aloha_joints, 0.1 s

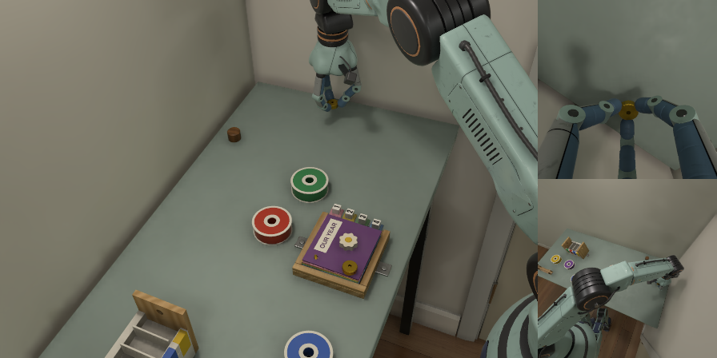R joints 64 47 64 11 65 -59, 260 -574 50, 0 0 -100, 98 -17 0, 20, tips 0 -17 146, 16 10 146, -16 9 147. Torso joints 168. Base. Camera 283 425 816, 9 -70 -70, -100 -5 -8
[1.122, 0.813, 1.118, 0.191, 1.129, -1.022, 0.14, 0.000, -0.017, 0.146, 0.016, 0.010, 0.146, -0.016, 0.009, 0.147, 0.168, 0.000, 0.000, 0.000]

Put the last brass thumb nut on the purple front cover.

[1.107, 0.687, 1.235, 0.190, 1.135, -1.197, 0.04, 0.000, -0.009, 0.143, 0.006, 0.004, 0.141, -0.006, 0.003, 0.142, 0.168, 0.000, 0.000, 0.000]
